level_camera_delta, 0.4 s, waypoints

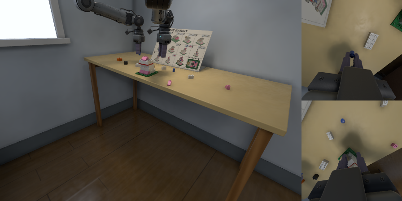R 79 168 954, -1 100 0, 36 0 -93, 30. L -84 193 1169, 0 100 0, -31 0 -95, 14. Base. Camera 1026, 2 46 89, 100 -5 0

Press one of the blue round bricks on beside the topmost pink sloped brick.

R590556543500586499500 L519465380499514500486 B500500500
